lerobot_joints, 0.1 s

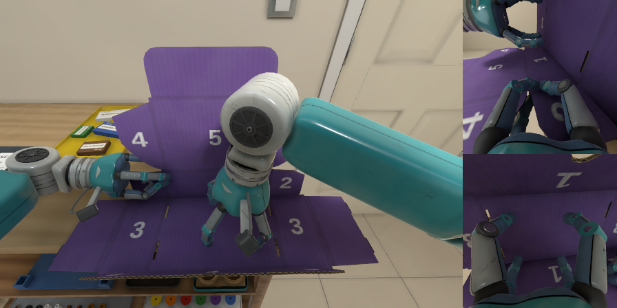R joints 32 8 -53 94 34 -97 21, 343 -3 42, 1 13 -99, 71 69 10, 94, tips 0 -54 124, 53 0 124, 0 53 124, -53 0 124. L joints 12 9 2 71 88 -83 -50, 428 135 62, 13 -97 -20, -73 5 -68, 1, tips 0 8 121, 8 0 121, 0 -7 122, -6 0 123. Torso joints 606. Base. Head 0 40. Camera 160 1 349, 76 0 -65, 0 -100 0
{"right_j1.pos": 32.3, "right_j2.pos": 7.8, "right_j3.pos": -52.7, "right_j4.pos": 94.2, "right_j5.pos": 33.7, "right_j6.pos": -96.9, "right_j7.pos": 21.5, "right_grip.pos": 75, "right_thumb_x.pos": 0.0, "right_thumb_y.pos": -54.2, "right_thumb_z.pos": 123.5, "right_index_x.pos": 53.3, "right_index_y.pos": 0.0, "right_index_z.pos": 123.7, "right_middle_x.pos": 0.0, "right_middle_y.pos": 53.4, "right_middle_z.pos": 123.6, "right_ring_x.pos": -53.3, "right_ring_y.pos": 0.0, "right_ring_z.pos": 123.8, "left_j1.pos": 12.4, "left_j2.pos": 9.2, "left_j3.pos": 2.2, "left_j4.pos": 70.7, "left_j5.pos": 88.0, "left_j6.pos": -82.9, "left_j7.pos": -49.8, "left_grip.pos": 1, "left_thumb_x.pos": 0.0, "left_thumb_y.pos": 7.8, "left_thumb_z.pos": 121.2, "left_index_x.pos": 8.2, "left_index_y.pos": 0.0, "left_index_z.pos": 121.5, "left_middle_x.pos": 0.0, "left_middle_y.pos": -6.8, "left_middle_z.pos": 122.4, "left_ring_x.pos": -6.1, "left_ring_y.pos": 0.0, "left_ring_z.pos": 122.8, "t1.pos": 605.8, "forward.pos": 0.0, "left.pos": 0.0, "turn_left.pos": 0.0, "pan.pos": 0.0, "tilt.pos": 40.2}

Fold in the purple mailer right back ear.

{"right_j1.pos": 24.7, "right_j2.pos": 17.4, "right_j3.pos": -46.3, "right_j4.pos": 103.9, "right_j5.pos": 38.7, "right_j6.pos": -88.8, "right_j7.pos": 16.2, "right_grip.pos": 70, "right_thumb_x.pos": 0.0, "right_thumb_y.pos": -52.5, "right_thumb_z.pos": 123.0, "right_index_x.pos": 51.4, "right_index_y.pos": 0.0, "right_index_z.pos": 123.2, "right_middle_x.pos": 0.0, "right_middle_y.pos": 51.6, "right_middle_z.pos": 123.1, "right_ring_x.pos": -51.4, "right_ring_y.pos": 0.0, "right_ring_z.pos": 123.3, "left_j1.pos": 12.2, "left_j2.pos": 9.3, "left_j3.pos": 2.1, "left_j4.pos": 70.7, "left_j5.pos": 87.2, "left_j6.pos": -82.5, "left_j7.pos": -50.0, "left_grip.pos": 0, "left_thumb_x.pos": 0.0, "left_thumb_y.pos": -14.1, "left_thumb_z.pos": 104.7, "left_index_x.pos": -25.2, "left_index_y.pos": -1.0, "left_index_z.pos": 91.0, "left_middle_x.pos": 0.0, "left_middle_y.pos": 28.2, "left_middle_z.pos": 87.6, "left_ring_x.pos": 30.2, "left_ring_y.pos": -0.5, "left_ring_z.pos": 85.3, "t1.pos": 605.6, "forward.pos": 0.0, "left.pos": 0.0, "turn_left.pos": 0.0, "pan.pos": 0.0, "tilt.pos": 40.2}
